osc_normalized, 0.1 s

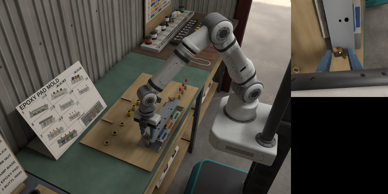R 429 343 91, -1 0 -100, -99 11 1, 38. Base. Camera 96 1122 986, 31 -71 -63, -92 -40 0

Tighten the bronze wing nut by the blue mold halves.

[0.000, 0.000, 0.000, 0.000, 0.000, 0.000, 0.30, 0.000, 0.000, 0.000]
